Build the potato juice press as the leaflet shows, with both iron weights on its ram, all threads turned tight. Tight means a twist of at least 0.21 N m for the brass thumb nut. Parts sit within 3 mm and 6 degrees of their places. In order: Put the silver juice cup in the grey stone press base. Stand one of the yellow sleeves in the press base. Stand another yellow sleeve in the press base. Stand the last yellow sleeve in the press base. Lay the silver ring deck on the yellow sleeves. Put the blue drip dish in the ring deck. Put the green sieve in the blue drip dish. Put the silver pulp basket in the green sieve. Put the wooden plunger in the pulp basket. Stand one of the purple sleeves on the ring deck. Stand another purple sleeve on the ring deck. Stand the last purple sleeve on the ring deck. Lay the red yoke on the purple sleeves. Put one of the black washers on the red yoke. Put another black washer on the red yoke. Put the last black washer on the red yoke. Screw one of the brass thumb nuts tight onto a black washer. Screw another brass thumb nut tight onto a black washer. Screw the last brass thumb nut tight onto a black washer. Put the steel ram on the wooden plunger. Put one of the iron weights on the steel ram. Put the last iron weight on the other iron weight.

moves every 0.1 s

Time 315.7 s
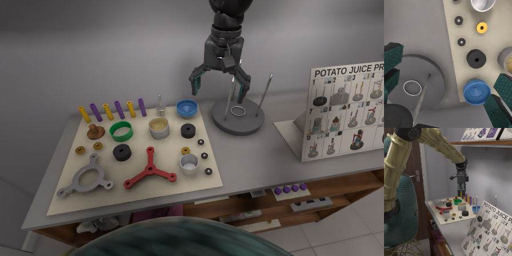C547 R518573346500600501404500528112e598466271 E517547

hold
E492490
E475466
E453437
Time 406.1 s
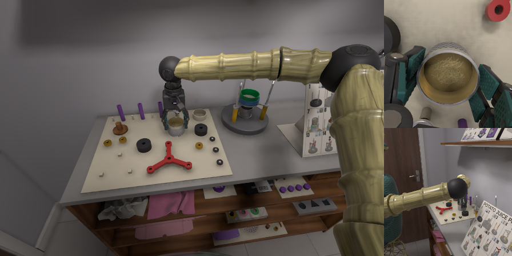C541 R483618388500600500401500487070e596545351 E497541

R500486500
R501473501e502488496
R507464504e506487494
R515463509e510486492
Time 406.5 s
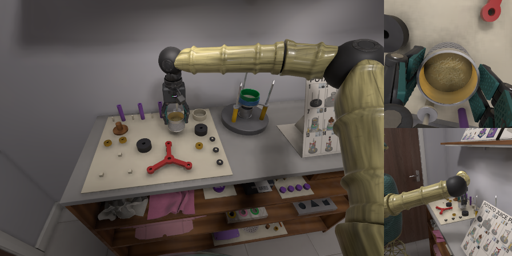C541 R484609388500600500401500487070e598541350 E497541

R522465515e514487490
R527468519e516490490
R530471521e517492490
R533472523e517493490
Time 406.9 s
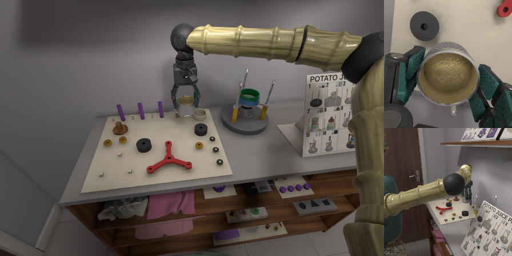C541 R495595396499600500401499487070e604536345 E497541

R535473523e517494490
R536474524e517495490
R536474525e514495491
R537475525e513495491
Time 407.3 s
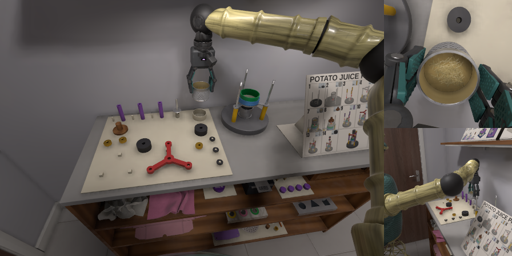C541 R511583407499600500401499487070e611534341 E497541

R538475523e513495491
R539476520e514495490
R542478516e516496489
R544480511e520498487
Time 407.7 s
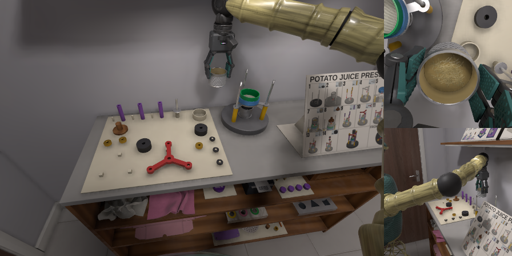C541 R528573416500600500401500487070e618532337 E497541

R547485502e526500483
R548490494e531502479
R548495487e535504476
R544499483e534506476
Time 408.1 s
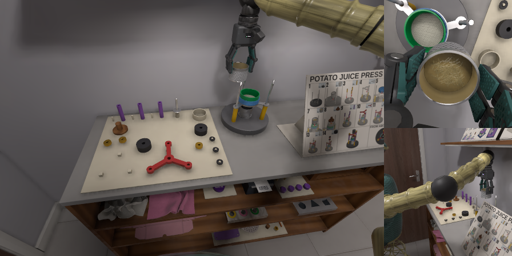C541 R549569414500600500401500487070e631533329 E497541

R536506484e529508479
R526511488e522509484
R513517494e513509492
R503520498e506509498
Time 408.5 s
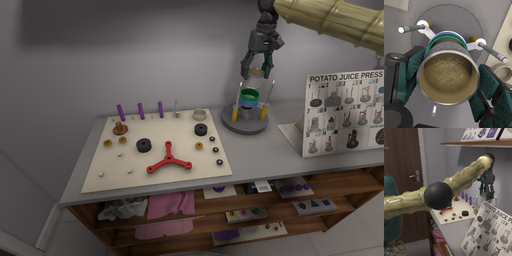C541 R561574409500600500401500487070e641537322 E497541

R499513500
hold
hold
hold
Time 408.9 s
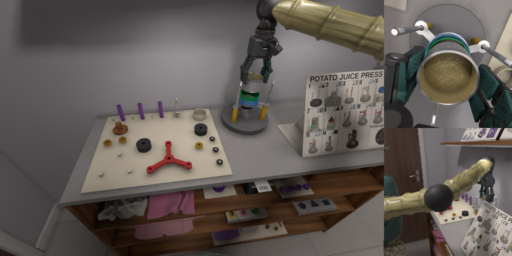C541 R561577409500600500401500487070e641538322 E497541

hold
R499504500
R499508500
R499510500
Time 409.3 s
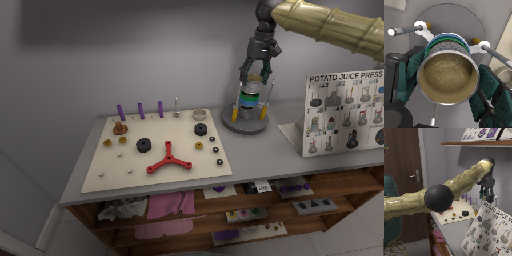C541 R561579409500600500401500487070e641539322 E497541

R500510500
R500510500
R499510500
R499511500
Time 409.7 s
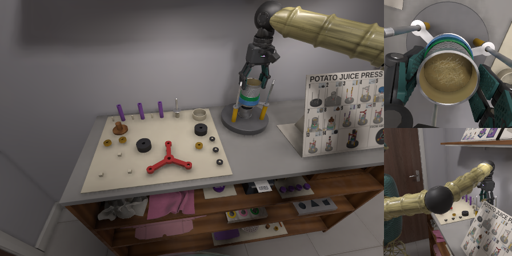C541 R561584410500600500401500487070e642540322 E497541

R499511500e503507500
R499510499e503507500
R499510499e502505500
R499506500
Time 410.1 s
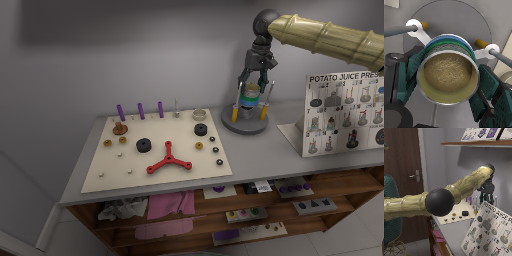C541 R561589410500600500401500487070e643543322 E497541

hold
hold
R500499499
hold
hold
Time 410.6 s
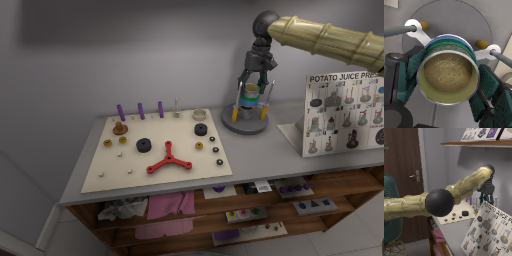C541 R561590410500600500401500487070e643543322 E497541

R499500500500500500515
hold
hold
hold
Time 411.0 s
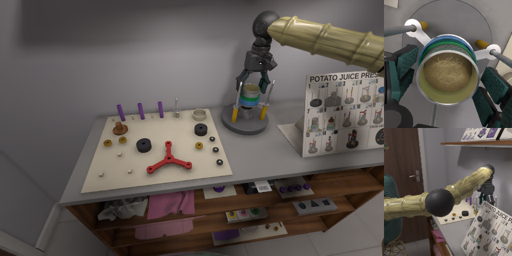C541 R561590410500600500401500487085e643543322 E497541

hold
hold
R500484500
R500469500e497490499
R499460499e495488500
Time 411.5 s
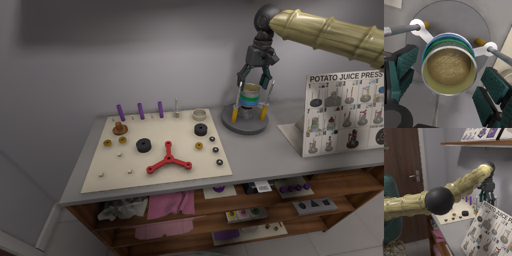C541 R561583410500600500401500487085e642541322 E497541

R497461499
R490469499
R481479497500500500495
R466488495e483491511
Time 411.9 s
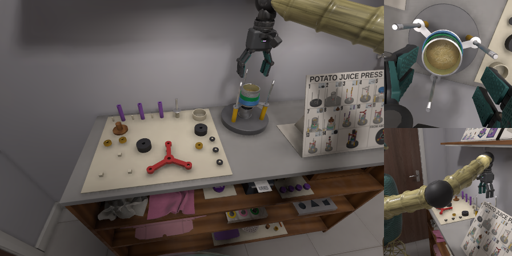C541 R557570409500600500401500487085e638534323 E497541

R454495493500500500491e478493516
R447500492e474492518
R446502492500500500496e472492518
R447505492e471493518
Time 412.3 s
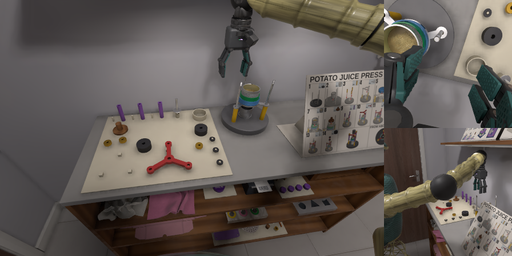C541 R536569406500600500401500487072e627531330 E497541

R447508492500499500496e470495518
R447510492e469496518
R447511492500500500496e468498518
R448512492e468499517
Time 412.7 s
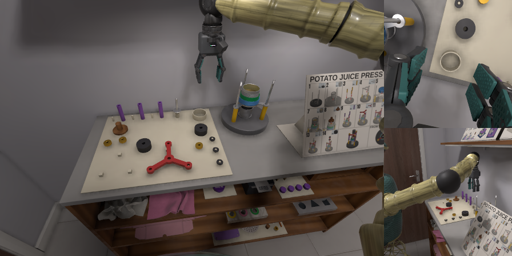C541 R513573402501600500401501487065e613529338 E497541

R448514492500500501496e466500517
R449515493e465500516
R448514493500500501496e464502516
R449514492e462501515
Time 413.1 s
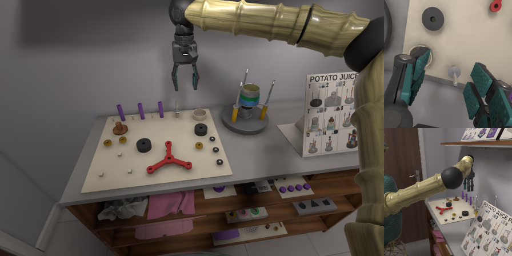C541 R491579399500600500401500487057e598529345 E497541

R448514492501500500496e462501513
R449514492e459503513
R448515492500500500496e458504512
R448515493500500501500e457504510
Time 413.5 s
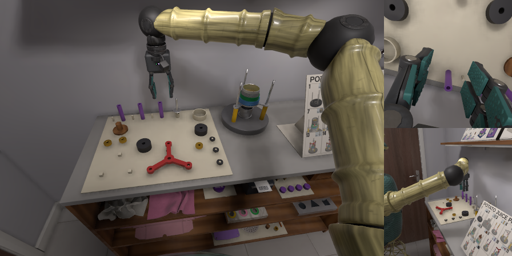C541 R468586396501600500401501487049e579530351 E497541

R448514493500500501497e457506509
R449514492e456505507
R449514492501500501496e455505506
R449515492e455507504
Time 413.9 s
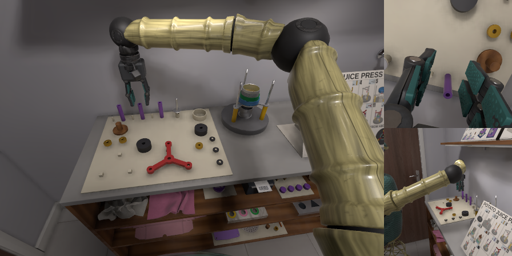C541 R446592392500600500401500487043e560532354 E497541

R449515492500500500496e453510503
R452519493e454512502
R456523494e459513501
R469525496501500501500e472513501
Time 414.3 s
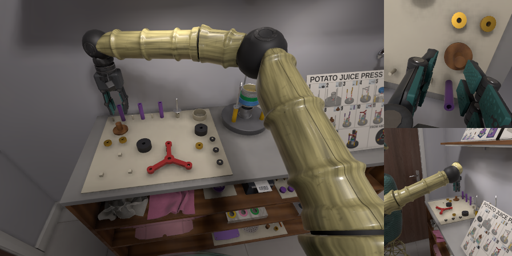C541 R425601389501600499401501487039e540537355 E497541

R483523498e486513502
R494515500e496507501
R499504500e500501500
hold
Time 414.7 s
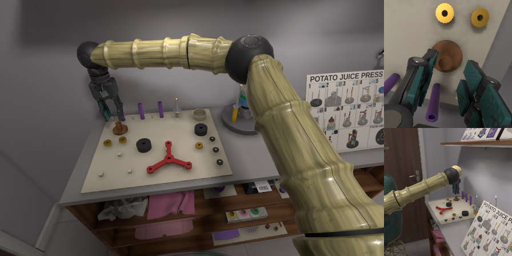C541 R420607388500600500401500487039e535540355 E497541

hold
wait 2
R500500500
hold
R501501500
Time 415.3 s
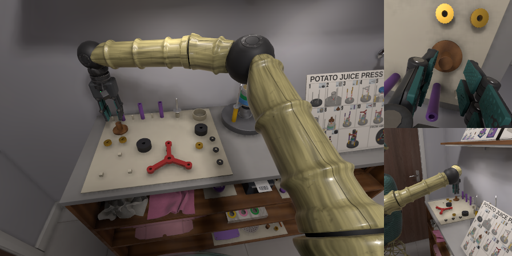C541 R420607389500600500401500487039e536540355 E497541

hold
hold
hold
R501507500
R502515501
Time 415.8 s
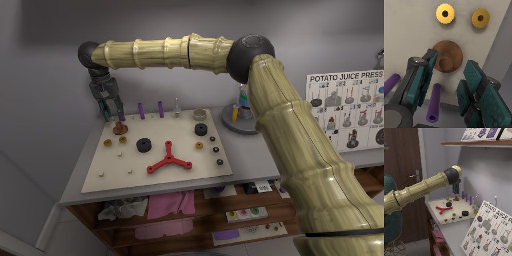C541 R421608389500600500401500487039e536540355 E497541

R502520501
R501520501e501512504
R501518500e501512504
R501514500e500507502
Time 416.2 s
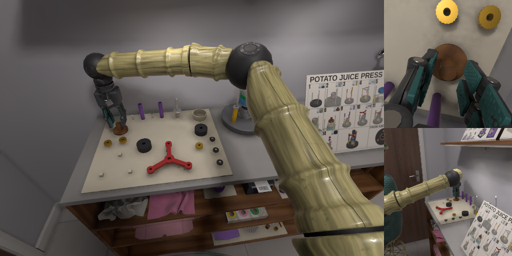C541 R421617389500600500401500487039e536545357 E497541

R500507500e500504501
hold
hold
R500500499500500500471
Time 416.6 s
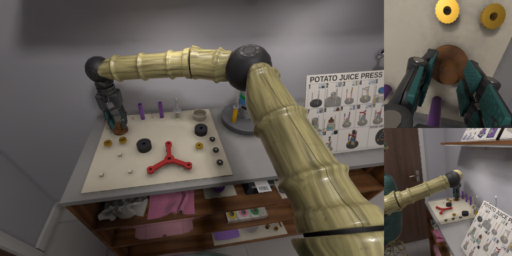C541 R421619389500600500401500487039e536546357 E497541

hold
R500500500
hold
hold
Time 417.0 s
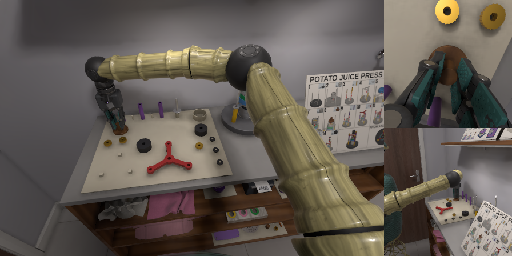C541 R421619389500600500401500487021e536546357 E497541

hold
R501486500
R503471501e505485496
R513464503e512483497
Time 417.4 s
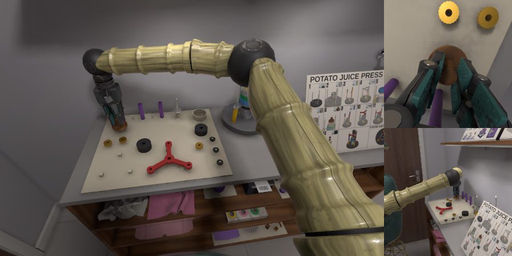C541 R422611389500600500401500487021e537543356 E497541

R524466506e522484498
R534471510e531484498
R540475511e536487498
R545479512e539492499
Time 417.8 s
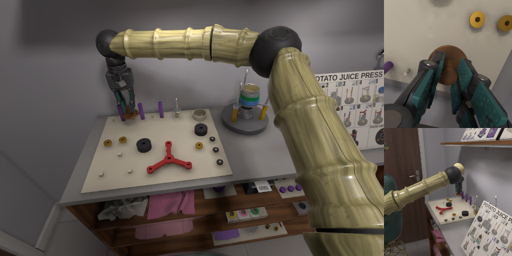C541 R437599393499600500401499487021e550536355 E497541

R547482514e541494498
R549484515e541493496
R549484514e541493494
R550484513e540494493
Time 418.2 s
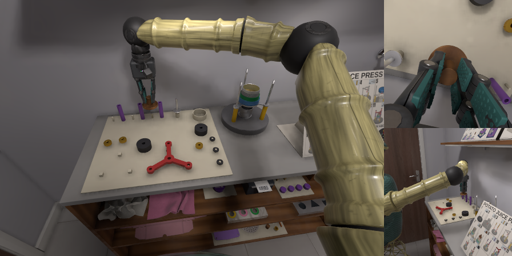C541 R459591400499600500401499487021e568533354 E497541

R550484514e539494492
R550484515e537496492
R549484514e537497491
R549484513e535498490
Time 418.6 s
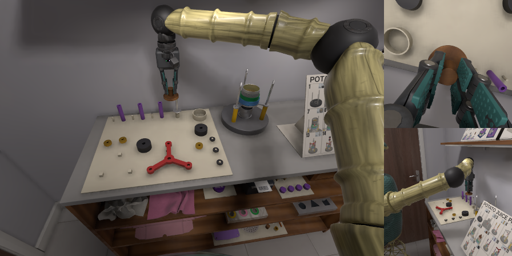C541 R480585406499600500401499487021e585532350 E497541

R549484514e533497489
R550484514e533498488
R549483514e531498488
R549484514e529499488
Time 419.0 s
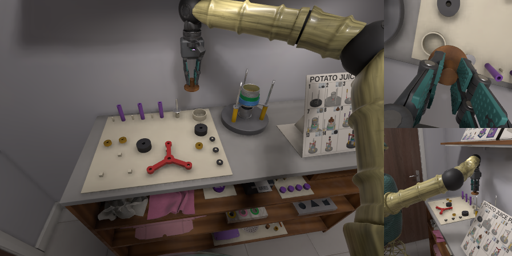C541 R502578412499600500401499487021e600531345 E497541

R549484514e528498487
R550485512e528499486
R551485510e528500486
R551487507e529500484
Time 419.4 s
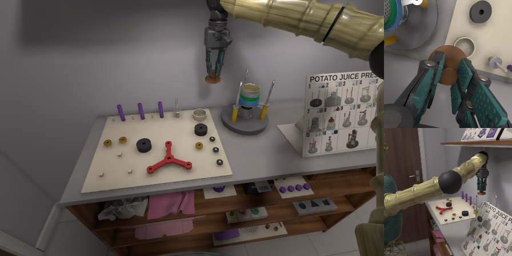C541 R524571417499600500401500487021e612531340 E497541

R552488503e530500482
R552491496e533503480
R551494491e536504477
R549497485e537505475
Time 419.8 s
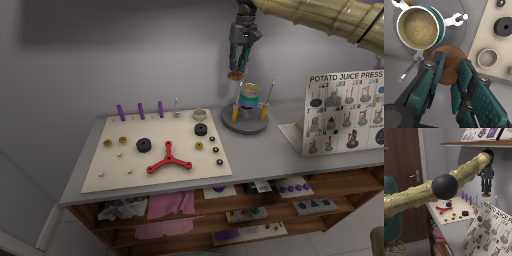C541 R547568415500600500401500487021e627532331 E497541

R546500482e536507474
R536506484e529509479
R523511489
R510509495
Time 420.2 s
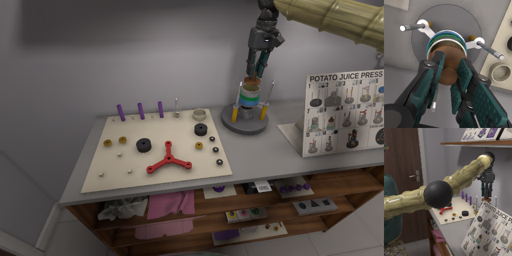C541 R561571409500600500401500487021e640535322 E497541

R502503499
R499500500500500500500
hold
hold
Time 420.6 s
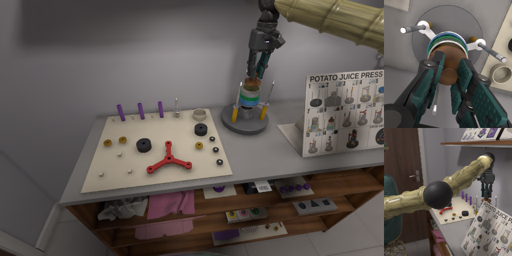C541 R561572409500600500401500487021e640535322 E497541

R500504500
R500509500
R500512500
R499512499
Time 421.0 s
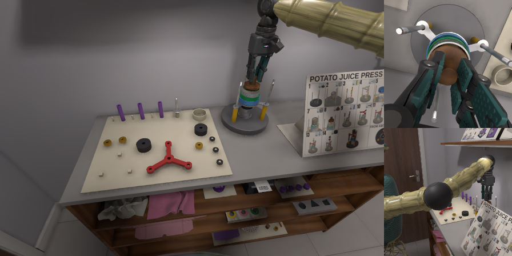C541 R561576410500600500401500487021e641536321 E497541

R499512499
R499512499e503508501
R499512500
R500512500
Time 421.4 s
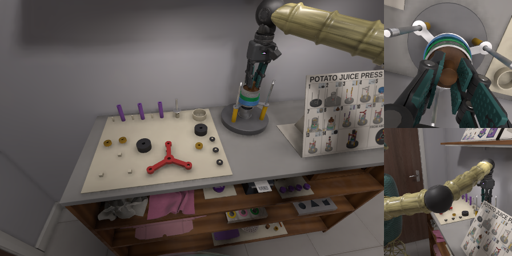C541 R561582409500600500401500487021e642539322 E497541

R500507500
R499501499
hold
hold
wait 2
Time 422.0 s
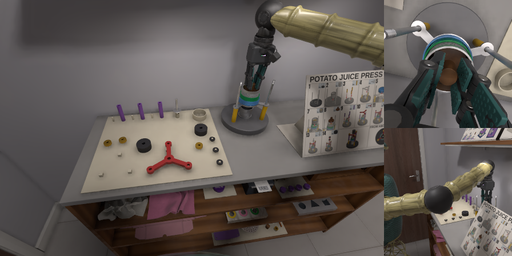C541 R561583409500600500401500487021e642540322 E497541

hold
R499499500
hold
hold
R499500500500500500517
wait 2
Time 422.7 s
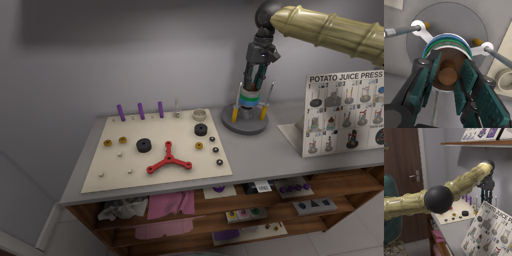C541 R561583409500600500401500487037e642540322 E497541

R499499499
hold
hold
hold
R500485500
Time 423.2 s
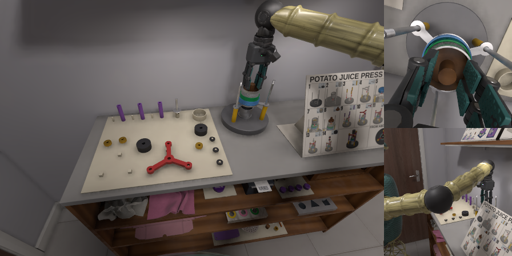C541 R561583409500600500401500487038e642540322 E497541

R499471500e495489500
R497467499e495489500
R494474499501500500500e494490501
R484486499503500500500e493492503
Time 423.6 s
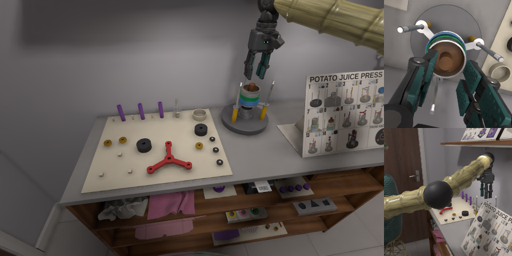C541 R560571409499600501401500487038e640535322 E497541

R470498499505500500500e491496506
R458508498507500501500e489497509
R451514497509500501500e487499511
R450516497510499501500e485499512
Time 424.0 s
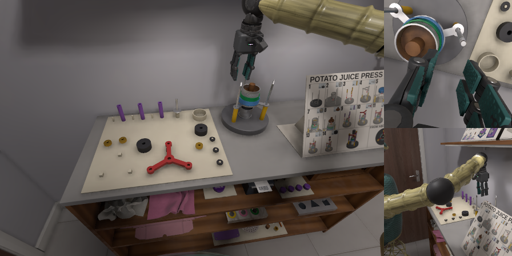C541 R544573408499599511401500487038e635534325 E497541

R449517497509499501500e482499514
R449516497509500502500e481499515
R448516497509500502500e480499515
R449516497509500502500e476498516
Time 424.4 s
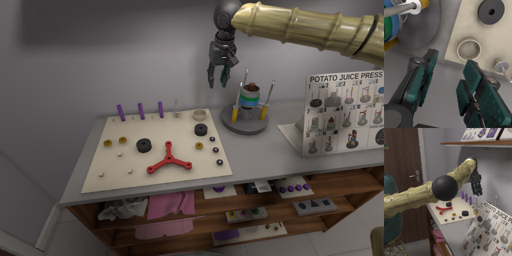C541 R522580407497597524401500486038e626533332 E497541

R449517497510500502500e475499516
R449517497510499502500e472499517
R449517497509499502500e470499517
R449516498509500502500e467500518
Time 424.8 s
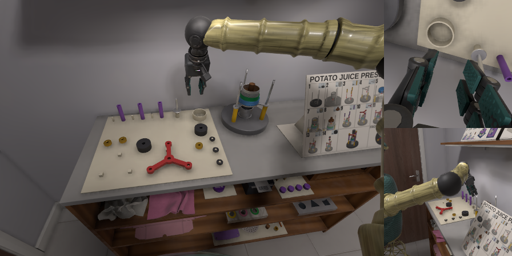C541 R500587406495593537401500486038e614532339 E497541

R449516497510500501500e464500518
R449517497510499501500e463500517
R449518498509499502500e461501516
R451520501509500502500e461504516
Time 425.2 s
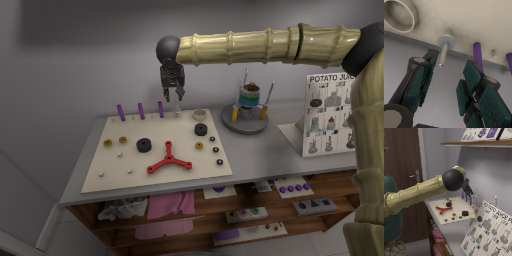C541 R478594405493587549401500485038e598532347 E497541

R456523503508500502500e462507515
R468524506506500501500e472509512
R482522509504500501500e482512509
R493512507
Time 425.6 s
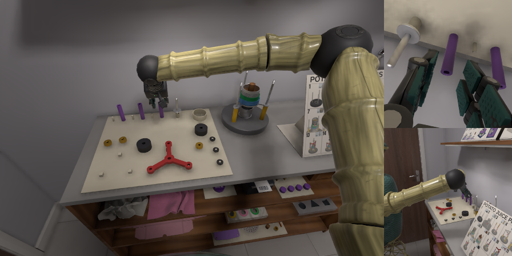C541 R464604407492582556401500485038e585535352 E497541

R498504502
hold
hold
hold
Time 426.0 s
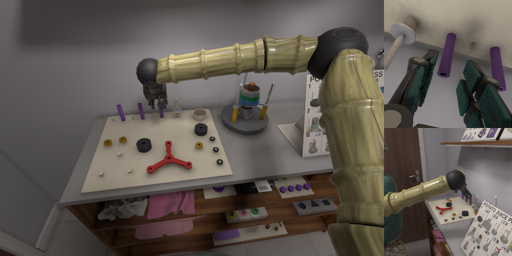C541 R463605408491582557401500485038e584536352 E497541

hold
R501500500
R501500501
hold
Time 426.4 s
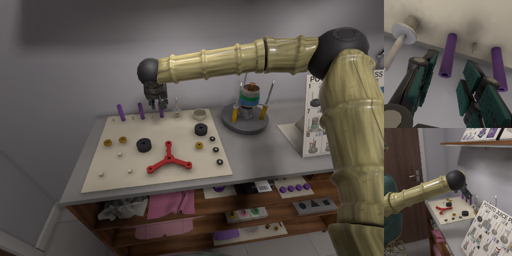C541 R463605408491582557401500485038e584536352 E497541

R500500500
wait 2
R500507503
R501515507
R500519510e498513505
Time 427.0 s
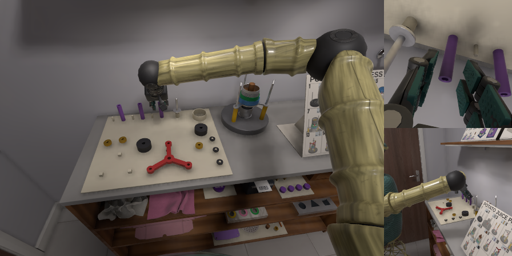C541 R464608409491582557401500485038e584537353 E497541

R499517510
R498514508
R499511506
R500506504
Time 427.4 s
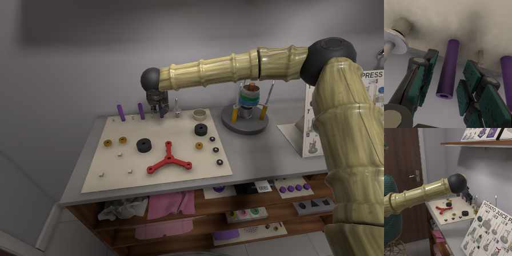C541 R463615413491582557401500485038e583542354 E497541

hold
hold
R500500499500500500471
R500500500
hold
